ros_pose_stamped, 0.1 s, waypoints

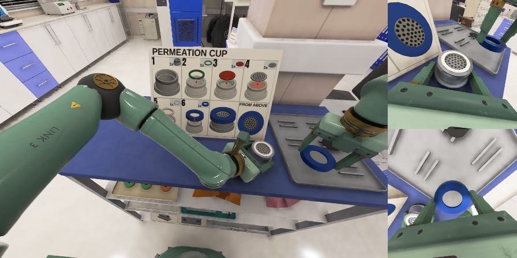R 403 -341 967, -1 1 -100, -60 -80 0, 80. L 431 -194 915, 50 -78 -37, -84 -54 1, 78. Base. Camera 172 5 1307, 67 5 -74, 7 -100 0
right_pose: {position: {x: 0.4030, y: -0.3413, z: 0.9670}, orientation: {x: -0.948, y: 0.319, z: 0.004, w: 0.001}}
right_gripper: {position: 0.0804}
left_pose: {position: {x: 0.4305, y: -0.1940, z: 0.9153}, orientation: {x: 0.728, y: -0.394, z: 0.492, w: 0.271}}
left_gripper: {position: 0.0784}
base: {forward: 0.0000, left: 0.0000, turn_left: 0.000}

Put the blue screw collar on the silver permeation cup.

right_pose: {position: {x: 0.4213, y: -0.2737, z: 0.9949}, orientation: {x: -0.947, y: 0.322, z: 0.005, w: -0.002}}
right_gripper: {position: 0.0705}
left_pose: {position: {x: 0.4308, y: -0.1936, z: 0.9151}, orientation: {x: 0.729, y: -0.397, z: 0.490, w: 0.267}}
left_gripper: {position: 0.0690}
base: {forward: -0.0002, left: -0.0001, turn_left: 0.000}
